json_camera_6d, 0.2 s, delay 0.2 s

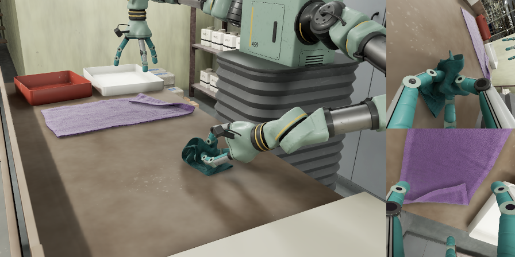R -191 -229 1325, -2 93 37, -38 -35 86, 142, tips 0 -83 146, 71 41 147, -71 41 146. L 39 51 914, -68 20 71, -32 -95 -5, 14, tips 0 8 146, 17 -9 145, -14 -10 146. Base. Camera 440, 2 -93 -37
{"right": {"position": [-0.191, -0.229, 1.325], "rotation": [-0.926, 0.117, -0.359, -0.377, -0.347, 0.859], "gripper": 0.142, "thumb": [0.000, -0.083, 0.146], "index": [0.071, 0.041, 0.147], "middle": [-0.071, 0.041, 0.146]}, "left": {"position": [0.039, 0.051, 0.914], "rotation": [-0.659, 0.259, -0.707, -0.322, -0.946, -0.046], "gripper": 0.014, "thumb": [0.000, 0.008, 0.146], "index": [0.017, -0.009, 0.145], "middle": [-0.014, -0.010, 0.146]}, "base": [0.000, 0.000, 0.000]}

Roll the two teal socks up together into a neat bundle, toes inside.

{"right": {"position": [-0.190, -0.228, 1.323], "rotation": [-0.926, 0.117, -0.359, -0.377, -0.346, 0.860], "gripper": 0.142, "thumb": [0.000, -0.083, 0.147], "index": [0.071, 0.041, 0.147], "middle": [-0.071, 0.041, 0.146]}, "left": {"position": [0.042, 0.051, 0.912], "rotation": [-0.659, 0.262, -0.705, -0.336, -0.941, -0.036], "gripper": 0.000, "thumb": [0.000, 0.008, 0.144], "index": [0.012, -0.006, 0.142], "middle": [-0.010, -0.006, 0.142]}, "base": [0.000, 0.000, 0.000]}
